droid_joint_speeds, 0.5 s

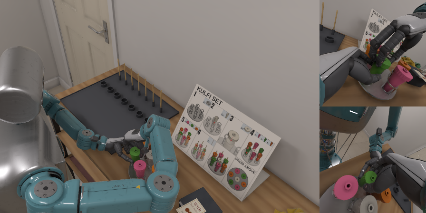R joints 85 23 -88 92 110 -65 -57, 407 -1 114, 0 -1 -100, -47 88 -1, 43, tips 15 16 124, 21 73 126, 4 75 125. L joints 31 41 -76 121 144 42 -26, 410 6 67, 28 -90 -34, -96 -29 0, 16, tips 17 -26 124, 17 -68 126, 6 -45 63. Torso joints 338. Base. Camera 99 -749 1083, 37 65 -67, 87 -49 1

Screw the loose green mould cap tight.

[0.12, 0.23, -0.24, 0.75, -1.44, 0.45, 2.60, 0.72, 0.001, 0.010, -0.002, -0.001, -0.010, -0.003, 0.000, -0.006, -0.002, 0.00, 0.00, 0.00, 0.00, 0.00, 0.00, 0.00, 0.99, -0.001, 0.000, 0.003, -0.001, 0.003, -0.002, 0.000, 0.000, 0.000, 0.000, 0.000, 0.000, 0.000]
